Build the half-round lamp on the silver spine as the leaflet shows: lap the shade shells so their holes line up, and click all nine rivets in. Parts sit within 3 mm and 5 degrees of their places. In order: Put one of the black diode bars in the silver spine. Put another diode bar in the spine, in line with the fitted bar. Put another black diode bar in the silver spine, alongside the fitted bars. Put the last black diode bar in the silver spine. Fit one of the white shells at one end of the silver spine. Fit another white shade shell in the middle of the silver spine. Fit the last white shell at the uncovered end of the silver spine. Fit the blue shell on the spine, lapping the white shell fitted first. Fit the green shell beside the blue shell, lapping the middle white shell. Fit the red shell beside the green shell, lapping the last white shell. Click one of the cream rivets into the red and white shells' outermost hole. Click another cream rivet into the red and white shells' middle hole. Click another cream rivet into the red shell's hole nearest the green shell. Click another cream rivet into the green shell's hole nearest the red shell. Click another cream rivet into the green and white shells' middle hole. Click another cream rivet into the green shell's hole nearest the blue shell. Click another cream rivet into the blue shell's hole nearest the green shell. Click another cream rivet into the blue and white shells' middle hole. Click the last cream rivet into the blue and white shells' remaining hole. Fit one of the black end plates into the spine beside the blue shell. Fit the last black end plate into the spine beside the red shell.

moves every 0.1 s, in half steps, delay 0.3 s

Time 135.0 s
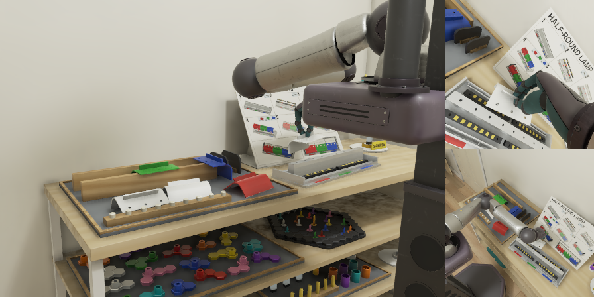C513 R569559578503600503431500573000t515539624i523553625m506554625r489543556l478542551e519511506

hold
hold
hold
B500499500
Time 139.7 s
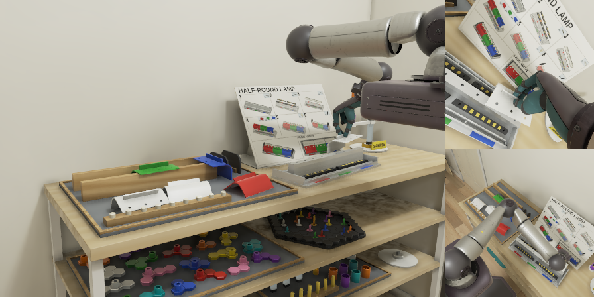C513 R607563602504600502431502572000t515539624i523553626m506554624r489543556l478542551e557485538

Re831268526
Re825348505
hold
hold
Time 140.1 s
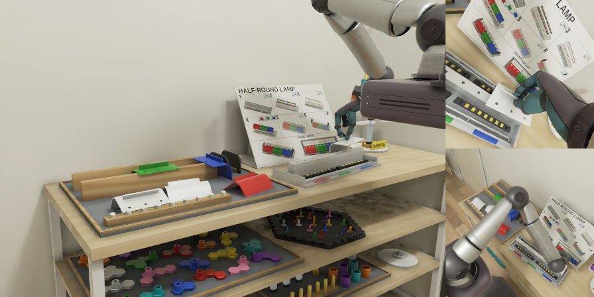C513 R608566601504600500432502574000t515539624i523553626m506554624r489543556l478542551e579450547

R493500507504498499500
R492518503
R494520501
R498512500
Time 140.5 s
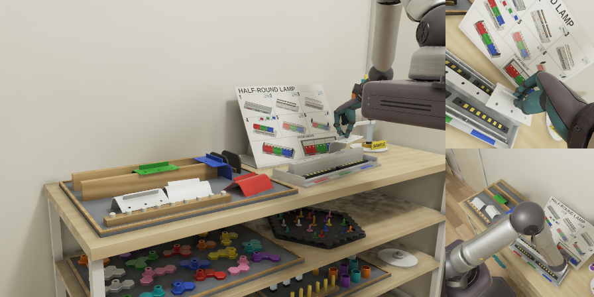C513 R608563602505600502431502572000t515539624i523553625m507554624r489543556l478542551e619431548

hold
hold
R500500498
hold
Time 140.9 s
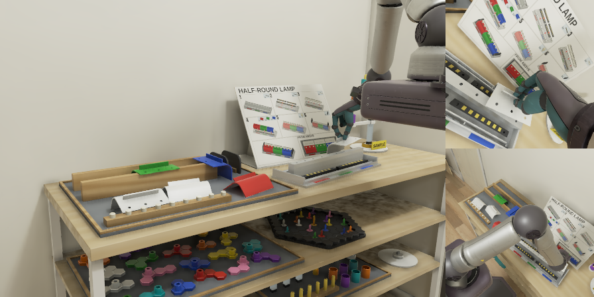C513 R607566603505600502430501572000t515539624i523553625m507554624r489543556l478542551e620433549

hold
hold
R499498496
hold
hold
R499500496
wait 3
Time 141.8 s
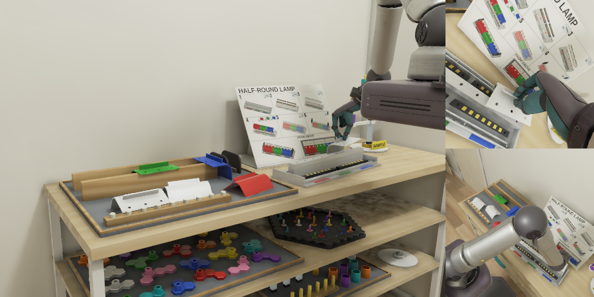C513 R606566603504600502430501572000t515539624i523553625m507554624r489543556l478542551e620433549

R500498498
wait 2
R506508497498512502500
R512516496497522505500
R512520496495520505500
R508518499
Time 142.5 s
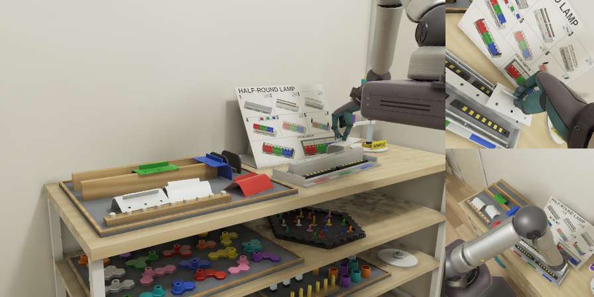C513 R606566602504600502431501573000t515539624i523553625m507554624r489543556l478542551e620433549

R504514499498506502500
R502514498
R499510496
hold
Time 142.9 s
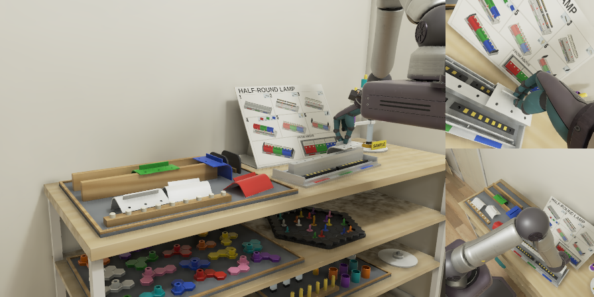C513 R608569602502600500438502578000t515539624i523553625m507554624r489543556l478542551e620435551

R500504498500500502500
R502504500498500502500
R504506501497500505500
R504504501495500505500
